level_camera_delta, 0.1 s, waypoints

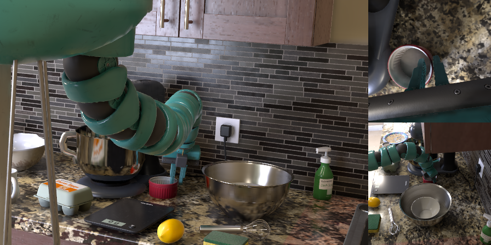R 3 522 1762, -10 94 32, 99 7 10, 16. Camera 570, 1 19 98, 100 -5 0

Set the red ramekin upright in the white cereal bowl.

R500501500501500500491
